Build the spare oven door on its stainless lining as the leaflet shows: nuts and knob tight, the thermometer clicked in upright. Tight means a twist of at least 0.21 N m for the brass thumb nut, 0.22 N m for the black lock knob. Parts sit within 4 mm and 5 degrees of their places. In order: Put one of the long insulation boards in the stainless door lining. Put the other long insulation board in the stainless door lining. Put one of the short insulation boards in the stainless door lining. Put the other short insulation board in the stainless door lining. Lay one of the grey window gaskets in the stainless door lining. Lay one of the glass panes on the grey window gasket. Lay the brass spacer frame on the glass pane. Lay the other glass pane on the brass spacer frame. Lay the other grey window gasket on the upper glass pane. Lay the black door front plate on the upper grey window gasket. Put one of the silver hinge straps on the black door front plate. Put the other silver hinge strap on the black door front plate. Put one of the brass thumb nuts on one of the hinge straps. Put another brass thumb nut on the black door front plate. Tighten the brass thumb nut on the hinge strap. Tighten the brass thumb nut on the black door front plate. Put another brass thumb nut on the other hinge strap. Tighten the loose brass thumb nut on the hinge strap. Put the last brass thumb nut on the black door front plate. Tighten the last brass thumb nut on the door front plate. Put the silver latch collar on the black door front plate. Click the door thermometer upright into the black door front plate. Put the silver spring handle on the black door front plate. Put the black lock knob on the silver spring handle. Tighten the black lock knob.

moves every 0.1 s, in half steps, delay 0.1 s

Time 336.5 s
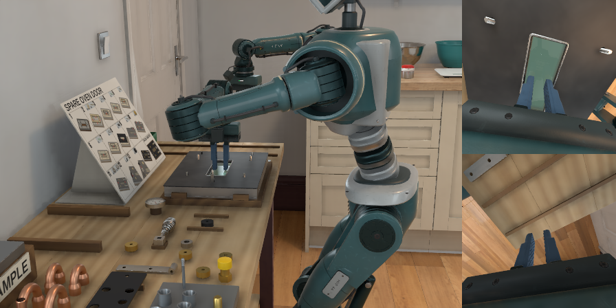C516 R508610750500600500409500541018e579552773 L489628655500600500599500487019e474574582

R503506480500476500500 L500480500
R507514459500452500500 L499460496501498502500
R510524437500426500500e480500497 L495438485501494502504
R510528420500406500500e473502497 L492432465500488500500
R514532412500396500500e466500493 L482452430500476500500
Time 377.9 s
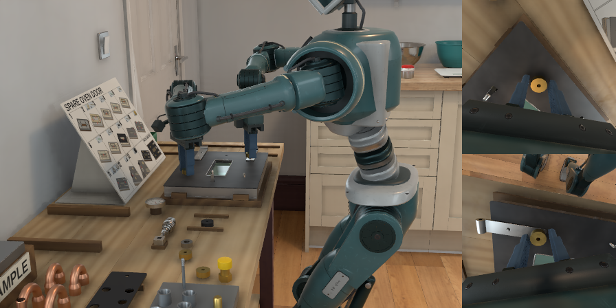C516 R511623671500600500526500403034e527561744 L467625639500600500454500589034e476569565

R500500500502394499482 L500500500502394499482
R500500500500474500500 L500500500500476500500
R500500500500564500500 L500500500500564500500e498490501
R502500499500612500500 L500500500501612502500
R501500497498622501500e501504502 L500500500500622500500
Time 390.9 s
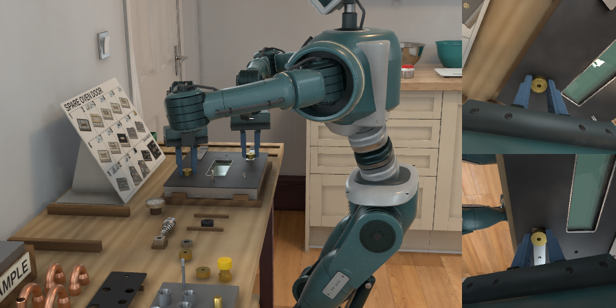C516 R511624671501600501400501504025e527566744 L467625639501600500599499517026e475565565

R499500498499624503500 L500500500500622500500
R500500500499624503500 L500500500500622500500
R500500500499622503500 L500500500500622500500
R500500500499622503500 L500502500500622500500e499490503
R500500500499622503500 L500502500500624500500
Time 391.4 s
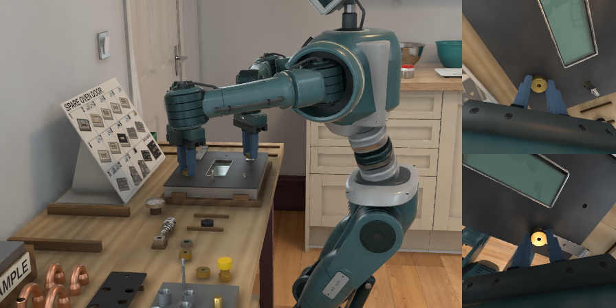C516 R511624671501600500459500591025e528571744 L467625639500600500560500420026e475564565

R499500498499622503500 L500502500498624501500
R499500498498622501500 L500502500498622501500
R500500500498622501500 L500502500500622500500e499490498
R500500500498622501500e504516499 L500502500500622500500
R500500500498624501500 L500502500500622500500
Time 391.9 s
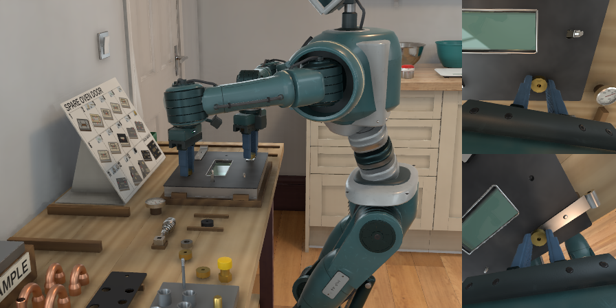C516 R511624671500600501562499578025e529576743 L467626639500600500456500410026e475561565

R499500498498608501514 L500502500500606500514
R499500498498524501509 L500502500500526500508
R500500500500434500500 L500500500500436500500
R501500502500388500500 L497498499500388500500e500500500
R500502500500378500500 L498498501500378500500
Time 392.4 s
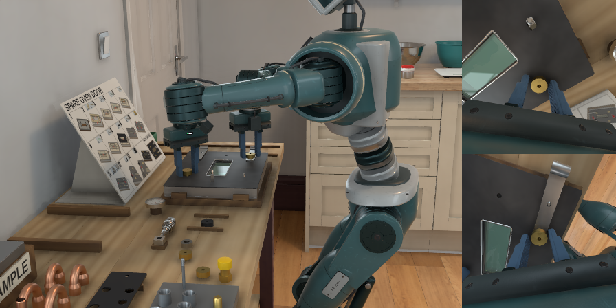C516 R511624671500600500589500545034e529578743 L467626639500600500422500437034e475561565

R500500500500378500500 L500500500500376500500
R500500500502378499500 L502500499500378500500
R500500500502378499500 L500500500501378502500e501506497
R500500500500378500500 L500500500501378502500
R500500500500378500500 L500500500502378499500e501504502
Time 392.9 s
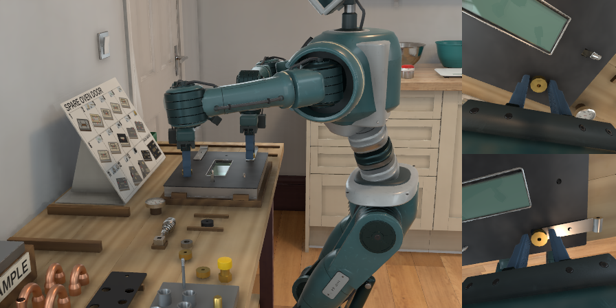C516 R511624671500600501501499600034e528573744 L467626639500600500520500402034e475563565

R500500500500378500500 L500500500502378499500
R500500500502378499500 L500500500500378500500
R500500500500378500500 L500500500500378500500e500504500
R502500499500378500500 L500500500502378499500
R500500500502376499500 L500500500502376499500
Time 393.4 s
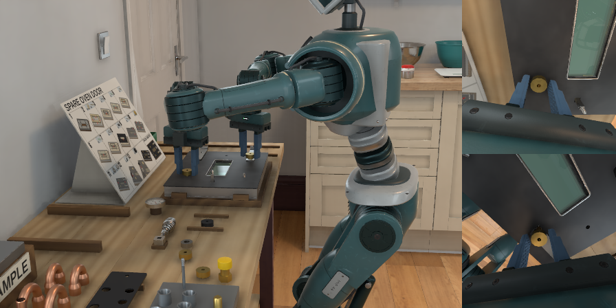C516 R511624671500600500411500546034e528569744 L467626639500600500596500473034e475564565

R499500498502378499500 L500500500502378499500
R500500500502378499500 L500500500500378500500e500502500
R501500502500378500500 L500500500500378500500
R500500500499378498500 L501500502500378500500
R500500500501378497500 L500502500502378499500
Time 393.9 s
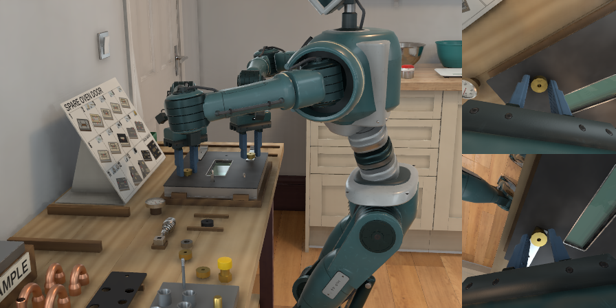C516 R511624671499600500419499442034e527565744 L467626639500600500567500574034e475566565

R500500500502378499500e495480498 L500500500502378499500e502506495
R500500500500378500500 L500500500502378499500
R500500500500376500500 L500500500500378500500
R500500500500378500500 L500500500500378500500
R500500500502378499500 L498500501502376499500e501504497
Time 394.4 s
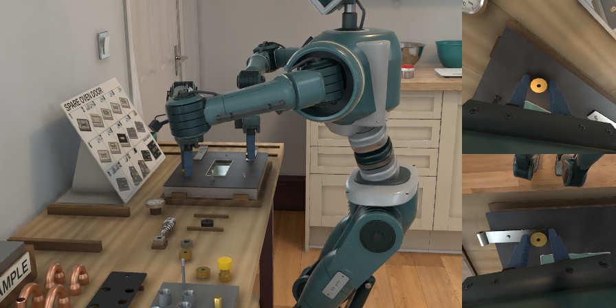C516 R511624671500600500515500401034e527561744 L467626639500600500464500593034e476569565

R500500500502378499500 L500500500502378499500
R500500500502386499500 L500500500500386500500
R500500500500426500500 L500500500500426500500
R500500500500470500500 L500500500
hold
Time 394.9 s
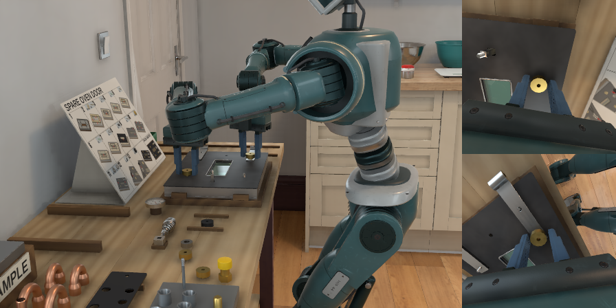C516 R511624671500600500590500456034e526559744 L467626639500600500403500523034e476571565

L500500500500500500500
L500500500
hold
R500500500500508500482 L500500500500508500482
R500500500500546500500 L500500500500546500500
R500500500498588501500 L500500500500588500500
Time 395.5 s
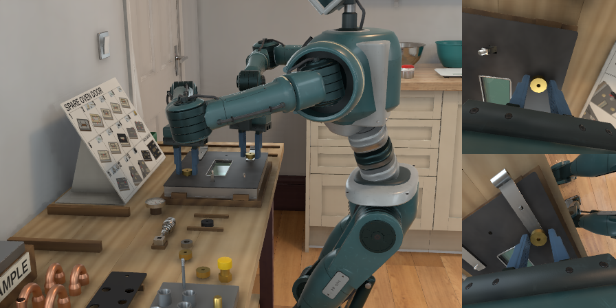C516 R511624671500600500590500457033e526559744 L467626639500600500403500523029e476571565

R502500499498612501500 L498500501500612500500e497486499
R502500499498616501500 L498500501500616500500
R502500499500616500500e500506500 L498500501501616502500
R501500497498616501500 L498500501499616503500
R501498497498616501500 L498500501499616503500
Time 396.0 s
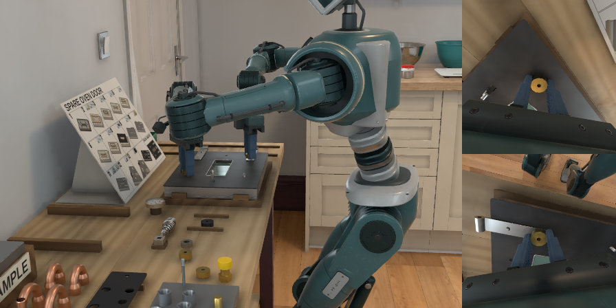C516 R510624671500600500520500402025e527561744 L467626639501600500460500591027e476568565

R501498497498616501500 L498500501500616500500
R501498497498616501500 L500500500500616500500e498488501
R501498497498616501500 L500500500500616500500
R501498497496616501500 L500500500500616500500
R501498497497616503500e503508503 L500500500498616501500
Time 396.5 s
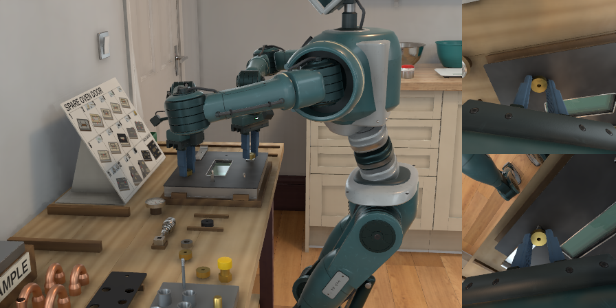C516 R511624671500600501425501433025e527564744 L467626639500600500559499581026e475566565

R501498497499616503500 L500500500498616501500
R501498497498612501500 L500500500501614502500e499490503
R499498498498600501500 L500500500501600502500
R499498498499586503500 L500500500500586500500
R499498498499580503500 L500500500498580501500
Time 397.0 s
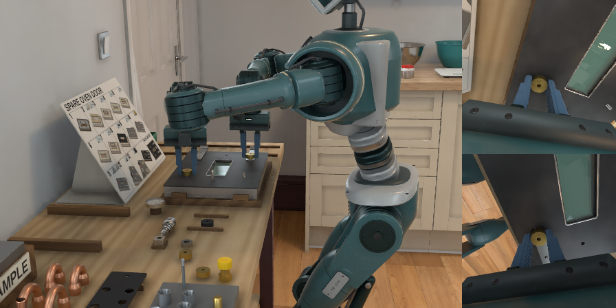C516 R511624671501600501404500527025e527567744 L467626639500600500600500494026e475564565

R499498498499578503500 L500500500500578500500
R499498498499578503500 L500500500500578500500
R499498498499576503500 L500500500500578500500e498488501
R499498498499576503500 L500500500500578500500
R499498498499574503500 L500500500500576500500
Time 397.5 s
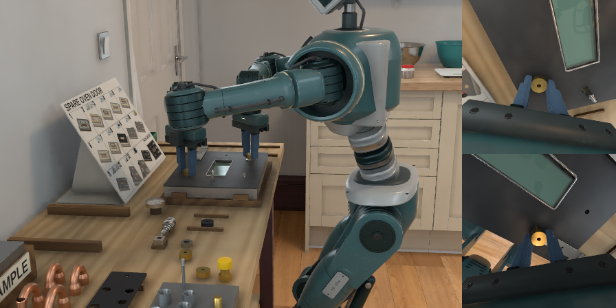C516 R511624671500600501439500579025e528570744 L467626639500600500577500437027e475563565

R499498498498558501500 L500500500500558500500
R499498498498538501500 L500500500501540502500
R499498498498528501500 L500500500501528502500
R499498498500526500500e500498500 L500500500500526500500
R499498498500526500500 L497500499500524500500
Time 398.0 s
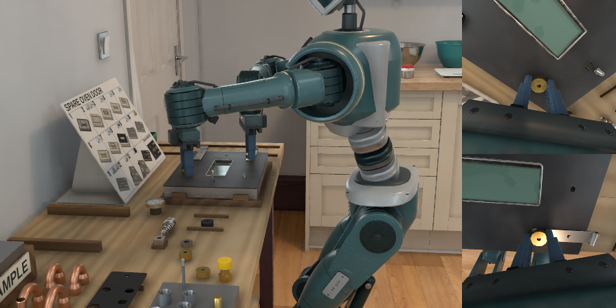C516 R511624671500600500487500599025e528573744 L467626639500600500533500406026e475563565

R499498498498528501500 L498500501500526500500
R499498498498528501500 L500500500500528500500
R500500500500490500500 L500500500500492500500
hold
hold
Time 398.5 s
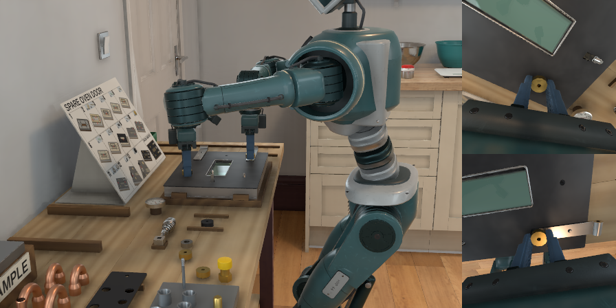C516 R511624671500600500502500600025e529573744 L467626639500600500519500402026e475562565

L500500500500496500500
hold
R500500500500512500500 L500500500500510500500
R500500500500536500500 L500500500500536500500
R500500500500556500500 L500500500500556500500
R500500500500564500500 L500500500500566500500
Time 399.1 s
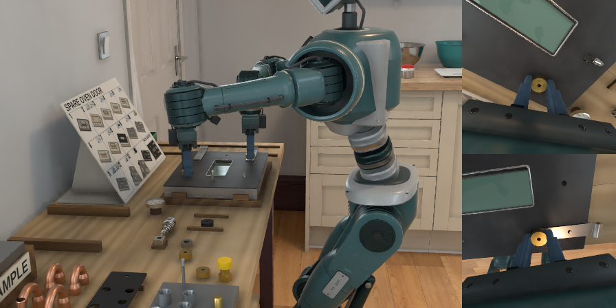C516 R511624671500600500507500600025e529573744 L467626639500600500515500401025e475563565

R500500500500566500500 L502500499500566500500
R500500500500566500500 L502500499500566500500e499490503
R500500500500552500500 L499500498500552500500
R500500500500528500500 L499500498500526500500
hold
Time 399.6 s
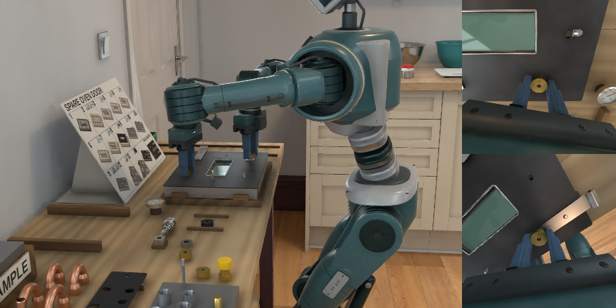C516 R511624671501600500557500582028e529576743 L467626639500600500461500408027e475561565

L500500500
hold
R500500500500500500514 L500500500498500501514
R500500500500500500508 L500500500498500501508
hold
hold
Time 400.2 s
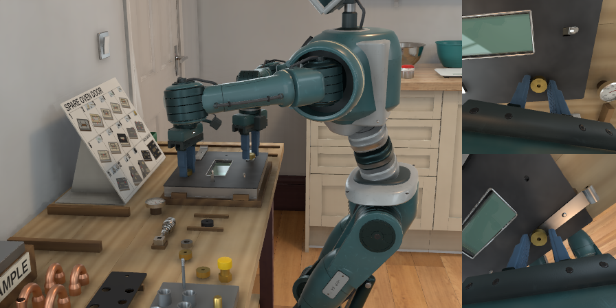C516 R511624671501600500560500580035e529576743 L467626639500600500459500409035e475561565

R500490500 L500488500
R500472500 L500468500
R501460515 L501460485502494499500
R499458540 L503466461500484500500
R497466575 L504482428500470500500
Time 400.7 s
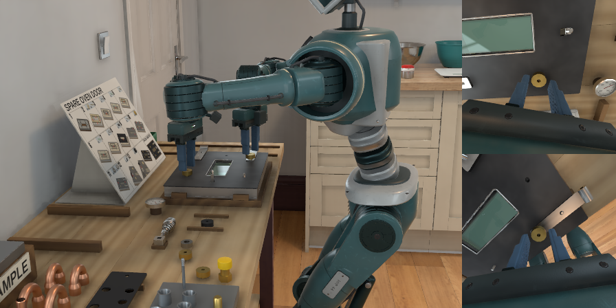C516 R511619672500600500560500580035e529574744 L467621638500600500460500408035e475559564

R495476606 L505496401500456500500
R495482623500500500535 L507506381500446500506
R497484628 L508510374500444500500
R495484629 L508510374500444500500
R495484629 L506512375499444498500
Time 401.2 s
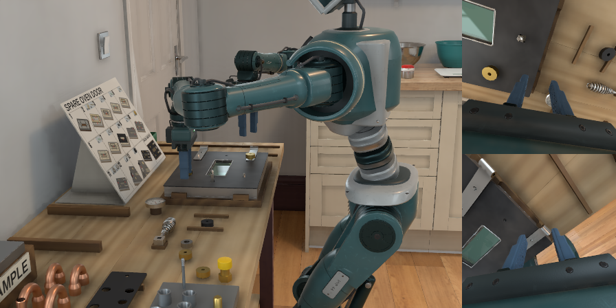C516 R510613699500600499560500580049e549568762 L468619612500600500498500400041e488559540

R494484627e587474537 L506510375499444498500
R494484627e583474530 L508510374499446498500
R494486627 L508510374500446500500
R496488627 L506510375500444500500
R496496608 L505510375500444500500
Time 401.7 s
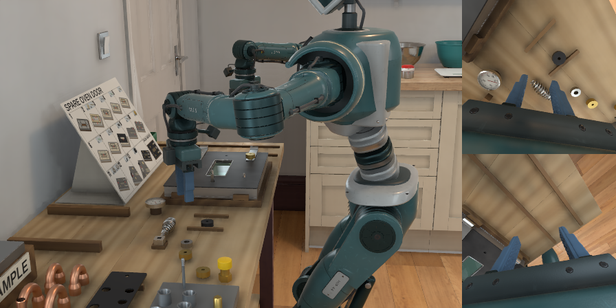C516 R508609729500600499560500580070e572563772 L470622582500600500542500409041e514557519

R497510575 L507510375499446498500
R498516541 L506512375499446498500e579492478
R500510517 L505514377500446500500e571500483
L504518399500454500500
L505524430498468501500
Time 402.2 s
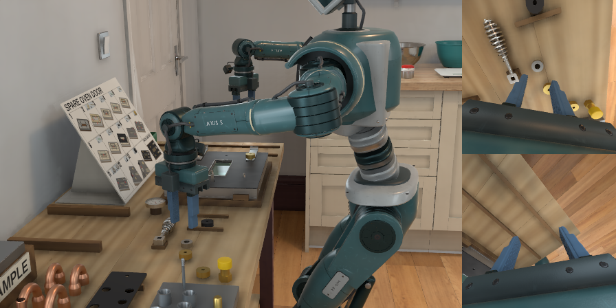C516 R508610750500600500560500580070e579562773 L472625546500600501584500445041e537555511

L504524463498484501500
L501512485498494501500
hold
hold
hold
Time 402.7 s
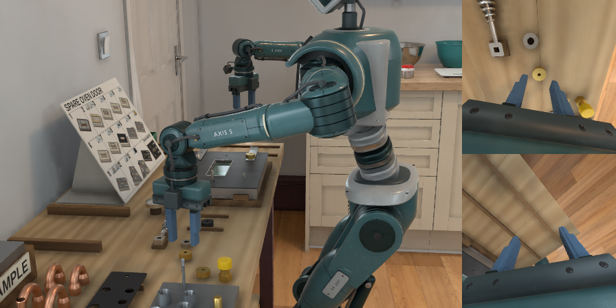C516 R508610750500600500560500580070e579562773 L473629536500600500591500459041e541555511

hold
L501516504
L502534506
L503544503
L501540502502500499476
L501524502
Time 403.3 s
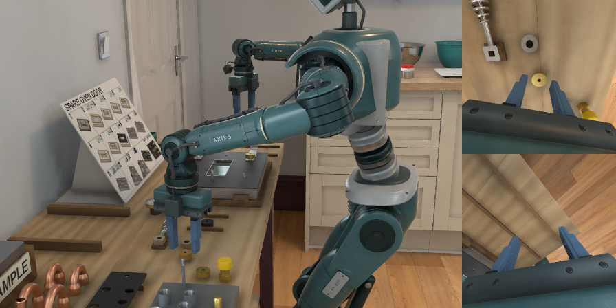C516 R508610750500600500560500580070e579562773 L474634537500600499591500459041e539554511

L500508500500500500500
hold
hold
L500500500
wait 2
L499494503500498500500
L500476517500488500500
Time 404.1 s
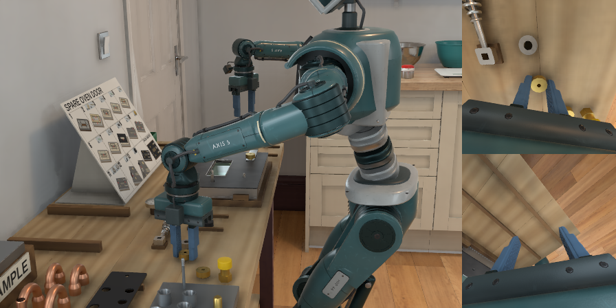C516 R508610750500600500560500580070e579562773 L474637537500600500591500459027e538554511

L501458540500474500500
L500458577500452500500
L499470606500432500500
L499478623500422500500
L500482625502418499500
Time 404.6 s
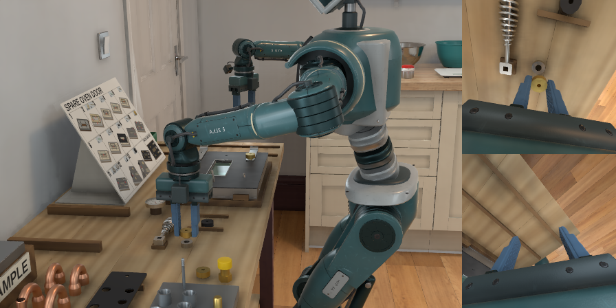C516 R508610750500600500560500580070e579562773 L474630548500600500599500483027e534555512

L500482625502416499500
L498482626502416499500
L498482626502416499500
L500484625502416499500e393502563
L500482625502416499500
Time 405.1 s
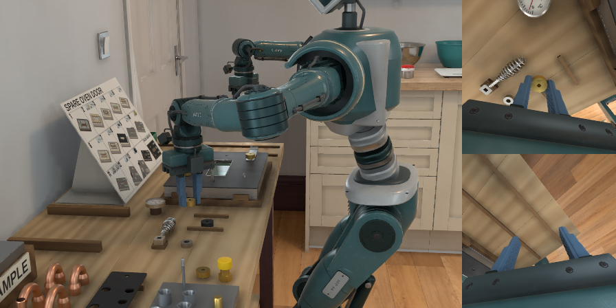C516 R508610750500600500560500580070e579562773 L473625584500600500580500560027e510558521

L498480626500418500500
L500484625502418499500
L498484626502416499500
L498482626503416501500
L498482626501416502500e437494616
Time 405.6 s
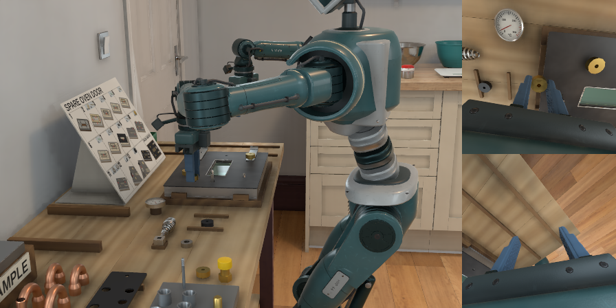C516 R508610750500600500560500580070e579562773 L472621618500600500519500598027e485558544

L500482625503416501500
L500482625502418499500
L500482625502418499500
L498484626501418502500
L499488623503418501500e493494623
